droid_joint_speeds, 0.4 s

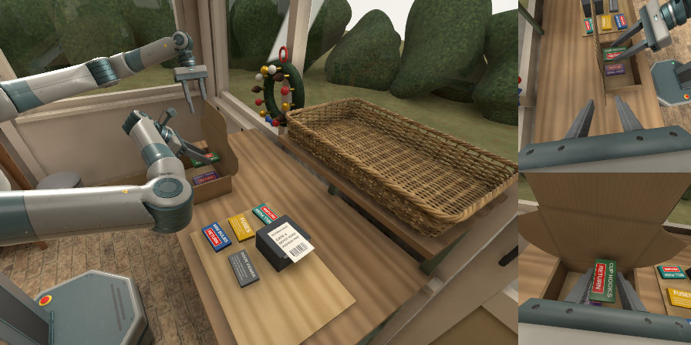R joints 80 21 -83 114 -145 99 89, 692 -41 131, 73 -5 -68, -7 -100 0, 53. L joints 92 24 -67 55 -81 98 -58, 766 154 237, -2 -42 -91, -100 4 1, 50. Torso joints 635. Base. Camera 427 -770 642, 46 64 -61, 83 -56 3

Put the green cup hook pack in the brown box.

[-0.20, -0.06, -0.19, -0.13, -0.26, -0.15, 0.09, 0.62, 0.00, 0.00, 0.00, 0.01, 0.00, 0.00, 0.00, 0.61, 0.002, 0.000, 0.000, 0.000]
